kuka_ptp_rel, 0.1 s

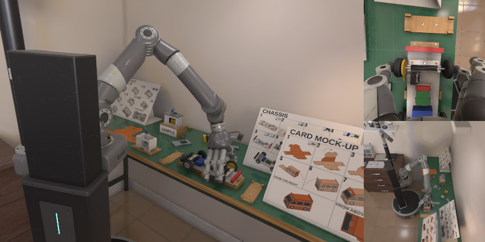R joints 18 43 -59 117 33 35 97, 216 -513 49, -16 -30 -94, -90 43 1, 147, tips 0 -86 176, 30 112 167, 0 84 178, -30 112 167. Torso joints 690. Base. Camera -641 -450 539, 93 15 -33, 19 -98 7

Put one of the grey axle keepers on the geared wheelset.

PTP_REL {A1 -0.14, A2 -0.18, A3 -0.25, A4 0.03, A5 -0.26, A6 0.20, A7 0.00}
GRIP(147.0)
SET_index({index_x 0.0, index_y 1.5, index_z -1.4})
SET_ring({ring_x 0.0, ring_y 1.9, ring_z -1.7})
